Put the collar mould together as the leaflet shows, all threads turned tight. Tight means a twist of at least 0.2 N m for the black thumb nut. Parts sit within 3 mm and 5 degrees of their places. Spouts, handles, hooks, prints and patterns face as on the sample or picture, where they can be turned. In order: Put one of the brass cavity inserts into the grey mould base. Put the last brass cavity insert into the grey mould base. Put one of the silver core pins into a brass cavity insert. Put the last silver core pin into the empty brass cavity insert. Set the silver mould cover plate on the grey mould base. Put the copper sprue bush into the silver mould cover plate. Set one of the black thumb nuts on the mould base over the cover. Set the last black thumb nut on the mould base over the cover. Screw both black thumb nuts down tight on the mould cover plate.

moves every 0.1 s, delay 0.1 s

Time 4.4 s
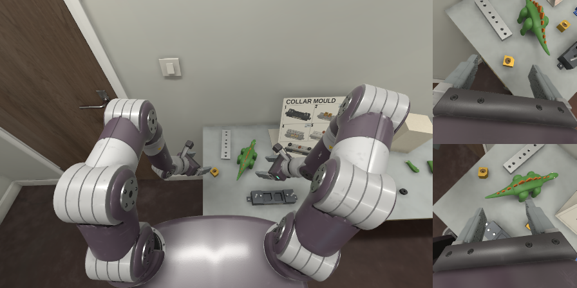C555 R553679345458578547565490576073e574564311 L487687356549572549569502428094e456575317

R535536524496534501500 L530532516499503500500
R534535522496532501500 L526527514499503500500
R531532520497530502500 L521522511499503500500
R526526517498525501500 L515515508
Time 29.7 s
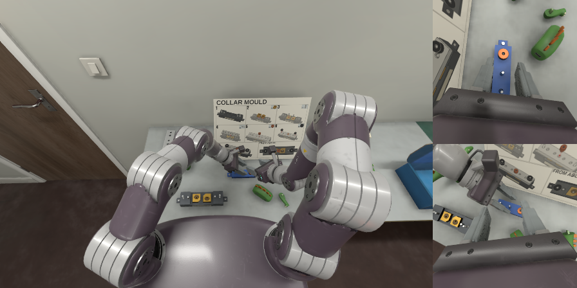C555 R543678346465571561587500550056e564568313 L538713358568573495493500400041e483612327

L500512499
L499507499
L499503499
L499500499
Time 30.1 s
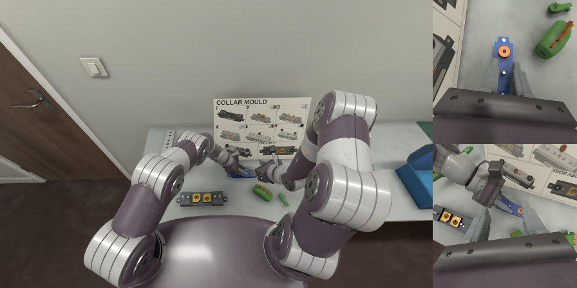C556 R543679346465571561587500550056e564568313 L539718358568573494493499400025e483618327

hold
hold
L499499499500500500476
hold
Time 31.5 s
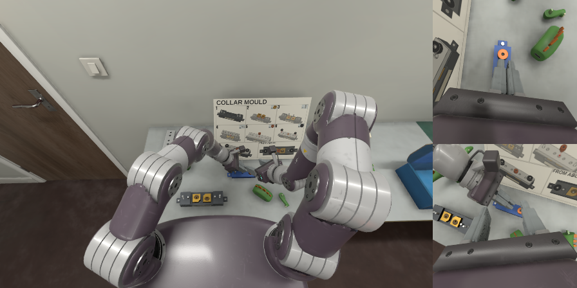C556 R543679346465571561587500550056e564568313 L538710357568573495494499400006e483609326

R498500499 L471471478500506500500
R494508502500498499500 L464483472499506500500
R489518506498496498500 L460493469499507500500
R482529512496493498500 L458498469499507500500
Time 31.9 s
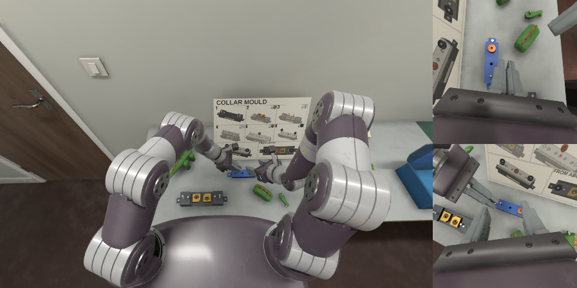C555 R542680347464571561586500551056e563570314 L527697350567574492488500401006e476594325

R477537516496491497500 L459500469500507500500
R476542517496490496500 L459500468500507500500
R476541516496490496500 L459500468499507500500
R479535513496491496500 L461505469499507500500
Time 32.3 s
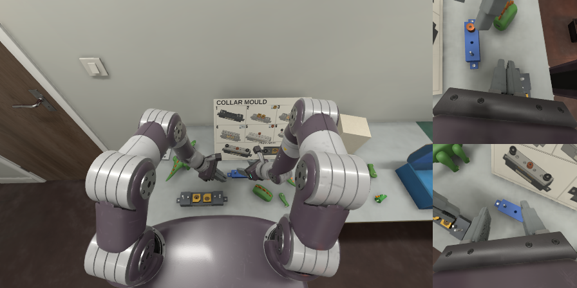C556 R533696354460576551579500561056e556583323 L509697336566573486478501402006e466589323

R482530511497492496500 L464511471500507501500
R488521508498495497500 L474518479500505501500
R493512505499497499500 L485523488
R497505502 L493520493
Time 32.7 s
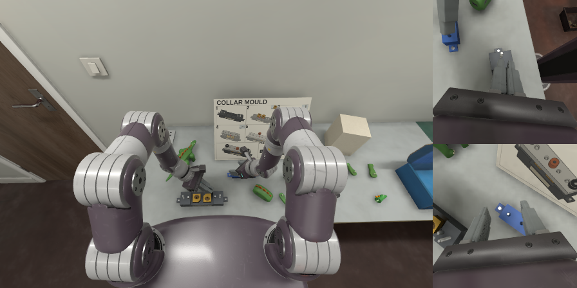C555 R525710359459581543571500570056e549594329 L495702326565574480470500405006e456592323

L498513497
R500499499 L500506499
hold
hold
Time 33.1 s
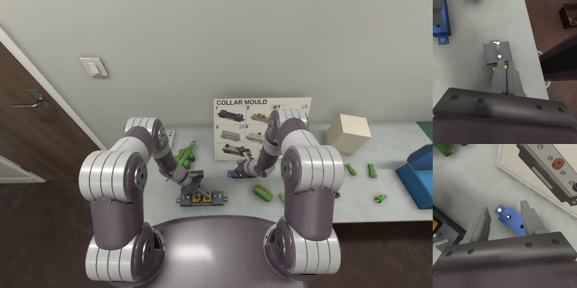C556 R524711360458581542571500571056e549595330 L493708324564574479469500405006e455598324

hold
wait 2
R501499500
hold
hold
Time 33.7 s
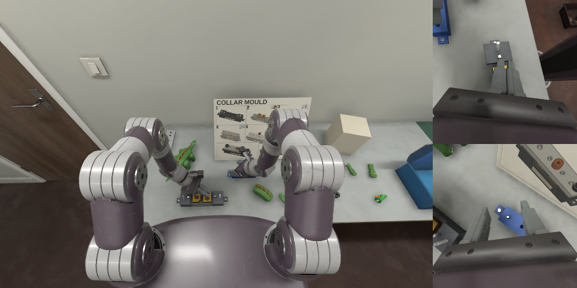C556 R525711360458581542571500571056e549596330 L493708324564574479469500405006e455598324

hold
R500504499500500499468 L501500498
R501509500 L501501498500501499500
R501513500 L501501498
R500515499 L501501499501500499500
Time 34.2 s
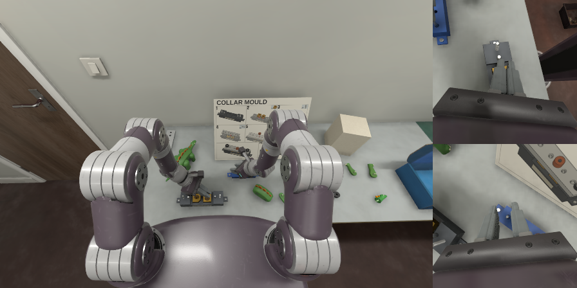C555 R525713360459581542571500571024e549597330 L493709324564574479469500405006e455598325

R500512499500500499500 L501505499
R500507499 L500509499
R500503499 L500510498
L500509499
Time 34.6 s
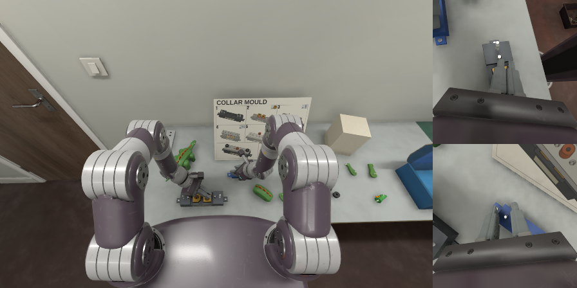C556 R525719360459581542571499571024e548603331 L493711324565573479469501405006e455601325

hold
L500501499
hold
hold
L500503499
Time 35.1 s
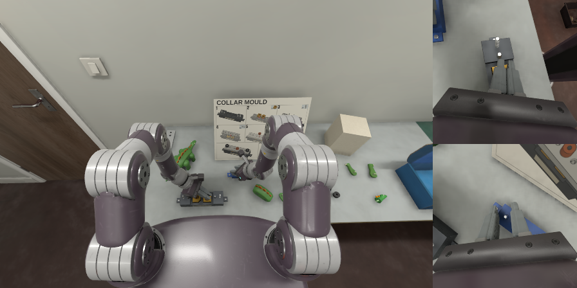C556 R525719360459581542571499571024e548603331 L493714324565573480469501405006e455603325

L500507499
L500508499
L500507499
hold
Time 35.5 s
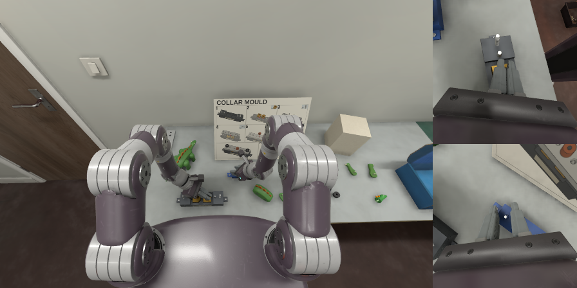C556 R525719360459581542571499571024e548603331 L493716324565573479469501405006e455606325

hold
hold
R500499500500500500476 L500502499500500501519
R500498500 L500501499
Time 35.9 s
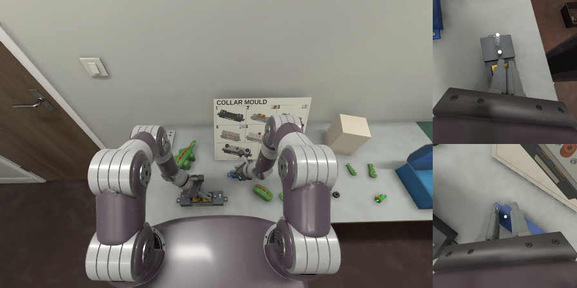C555 R525719361459581542571499571024e548603331 L493717324565573479469501405006e455607326

Re500500492 L500492496
R500496499 L500480496
R500488499 L501464498
R499479499 L501453499
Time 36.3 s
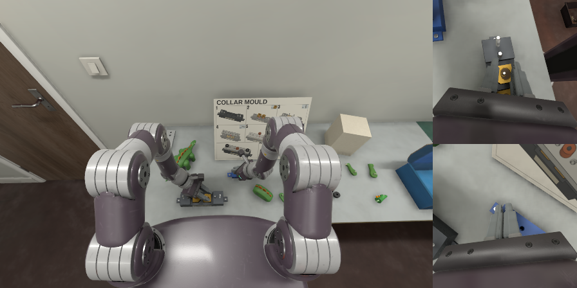C556 R525718360459581541571499571005e549602329 L493713324565573480469501405025e455602325

R496467497500498500500 L500448500
R490458493500496501500 L499448500
R478462484500492501500 L496449505499496499500
R467473476500488500500 L491452513499491499500
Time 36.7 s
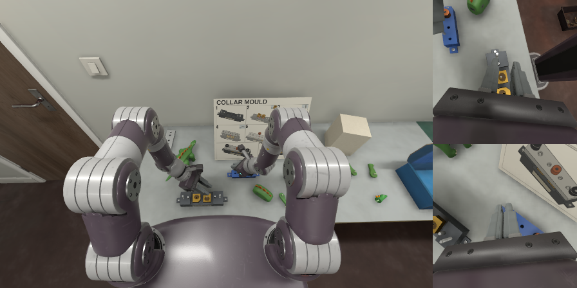C556 R523705359458581541569499573005e547589326 L493691324564574480469501405025e455582320

R460486472500485501500 L483465527499484499500
R457495469499484501500 L475480538500477499500
R456499468499483501500 L470491545500473499500
R456499468500483501500 L468497547500472500500
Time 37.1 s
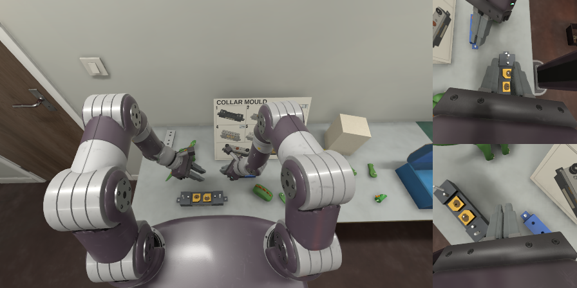C555 R507698349451581531553499585005e537582322 L486676335568573495492501400025e448569315

R457500467500483501500 L468499546500472500500
R458500467499484501500 L468499546500471500500
R460504469499484501500 L467500547501471500500
R463509472500485501500 L466500547501471500500
